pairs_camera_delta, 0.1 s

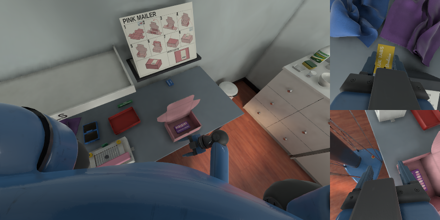R 105 218 707, -66 40 63, -26 -92 30, 72. L -790 309 744, -23 5 97, 88 -41 23, 48. Base. Head 10 60. Camera 856, 0 -50 -87

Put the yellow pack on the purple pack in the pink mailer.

R: position x=+0 y=+0 z=+0 | L: position x=+1 y=-11 z=-1 rotation rx=+0.0 ry=-0.7 rz=-0.2 grip=-3 | base forward=+0 left=+0 turn_left=+0.0 | head pan=-0.1 tilt=+0.0
